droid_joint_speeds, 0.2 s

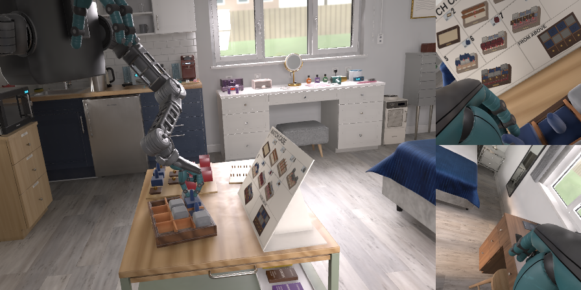R joints 77 67 -49 89 -108 83 -163, 598 -448 607, 0 0 -100, 100 0 0, 96, tips 15 -12 123, 21 106 124, 4 106 125, -13 107 122. L joints 37 17 -85 84 7 -94 115, 438 62 92, -4 3 -100, -76 -65 1, 9, tips 15 -34 125, 24 -57 125, 7 -58 126, -10 -41 59. Torso joints 568. Base. Camera 1032 -936 590, -42 87 -28, 91 41 -7

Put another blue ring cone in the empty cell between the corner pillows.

[0.01, -0.01, 0.00, -0.01, 0.00, 0.01, -0.01, 0.00, 0.000, 0.000, 0.000, 0.000, 0.000, 0.000, 0.000, 0.000, 0.000, 0.000, 0.000, 0.000, 0.00, -0.02, -0.08, -0.13, -0.01, 0.14, 0.08, 1.00, 0.000, 0.000, 0.000, 0.000, 0.000, 0.000, 0.000, 0.000, 0.000, 0.000, 0.000, 0.000, -0.002, 0.000, 0.000, 0.00]
